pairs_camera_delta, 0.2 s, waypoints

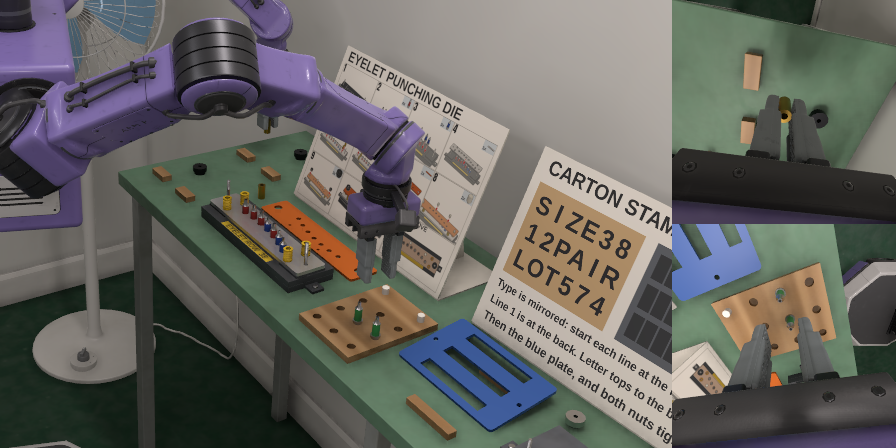R 60 67 1479, -8 87 49, -89 16 -42, 30. L -138 -209 2039, -7 87 49, 81 -23 53, 13. Base. Camera 902, 8 -87 -49

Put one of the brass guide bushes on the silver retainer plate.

R: position x=+0 y=+0 z=+0 rotation rx=+0.0 ry=+0.0 rz=+0.0 | L: position x=-7 y=-8 z=-58 rotation rx=+0.0 ry=-0.2 rz=+0.3 grip=-5 | base forward=+0 left=+0 turn_left=+0.0
